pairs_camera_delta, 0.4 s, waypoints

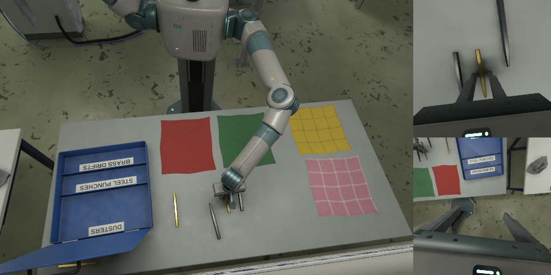R -462 -349 781, -3 45 89, -99 -11 2, 128. L 87 268 1161, -4 45 89, -98 14 -11, 36. Base. Camera 2045, 4 -45 -89

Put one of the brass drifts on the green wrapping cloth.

R: position x=+0 y=+0 z=+0 rotation rx=-0.1 ry=+0.0 rz=+0.0 | L: position x=+2 y=+0 z=-2 grip=-6 | base forward=+0 left=+0 turn_left=+0.0
